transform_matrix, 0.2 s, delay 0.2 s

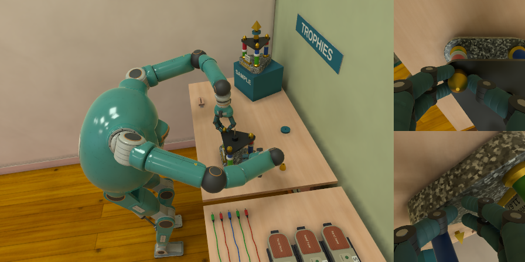R 536 -105 59, -33 64 -70, -93 -8 36, 3, tips 0 -10 145, 12 10 147, -12 10 147. L 455 11 175, 0 0 -100, 84 -54 0, 14, tips 0 16 145, 12 -14 146, -12 -15 147. Base. Camera 323 -967 1056, 0 75 -66, 99 -10 -11
right matrix: -0.176 -0.929 -0.326 0.536 -0.768 -0.077 0.636 -0.105 -0.616 0.362 -0.699 0.059; gripper: 0.003; thumb: 0.000 -0.010 0.145; index: 0.012 0.010 0.147; middle: -0.012 0.010 0.147
left matrix: 0.544 0.839 0.002 0.455 0.839 -0.544 -0.001 0.011 0.000 0.002 -1.000 0.175; gripper: 0.014; thumb: 0.000 0.016 0.145; index: 0.012 -0.014 0.146; middle: -0.012 -0.015 0.147
base: 0.000 0.000 0.000

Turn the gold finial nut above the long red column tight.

right matrix: -0.180 -0.927 -0.328 0.536 -0.773 -0.073 0.630 -0.106 -0.609 0.367 -0.703 0.053; gripper: 0.013; thumb: 0.000 -0.020 0.148
left matrix: 0.995 0.101 -0.007 0.455 0.101 -0.995 0.000 0.010 -0.007 -0.001 -1.000 0.175; gripper: 0.000; thumb: 0.000 0.002 0.140; index: 0.012 -0.004 0.142; middle: -0.012 -0.004 0.143
